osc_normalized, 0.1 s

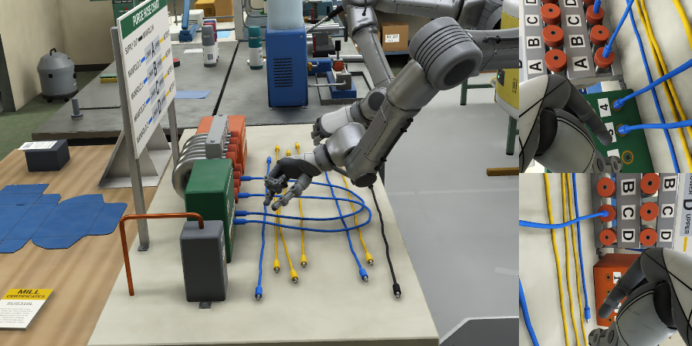R 593 -144 103, 26 -71 -66, 95 30 5, 6, tips 16 35 135, 17 67 135, 7 47 80, -11 44 71. L 739 257 100, 65 45 -62, -57 82 0, 6, tips 16 -35 134, 17 -67 135, 7 -47 80, -11 -44 71. Base. Camera 704 1627 724, 4 -93 -37, -100 -2 -5

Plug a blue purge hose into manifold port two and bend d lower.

[0.084, -0.060, 0.000, -0.011, -0.005, -0.039, 0.88, 0.000, 0.000, 0.000, 0.000, 0.000, 0.000, 0.000, 0.000, 0.000, 0.000, 0.000, 0.000, 0.004, 0.085, -0.001, 0.004, -0.024, 0.110, 0.88, 0.000, 0.000, 0.000, 0.000, 0.000, 0.000, 0.000, 0.000, 0.000, 0.000, 0.000, 0.000, 0.000, 0.000, 0.000]
